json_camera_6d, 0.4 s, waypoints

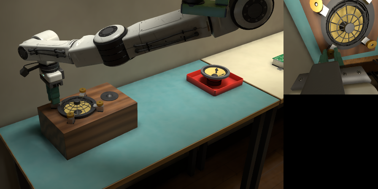R -327 16 1318, -1 86 51, 58 42 -70, 23. Base. Camera 1650, 0 -86 -51
{"arm": {"position": [-0.327, 0.016, 1.318], "rotation": [0.813, -0.296, 0.501, 0.582, 0.421, -0.696], "gripper": 0.023}, "base": [0.000, 0.000, 0.000]}

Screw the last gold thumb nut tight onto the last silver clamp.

{"arm": {"position": [-0.328, 0.016, 1.318], "rotation": [0.975, 0.117, -0.188, -0.222, 0.501, -0.836], "gripper": 0.038}, "base": [0.000, 0.000, 0.000]}
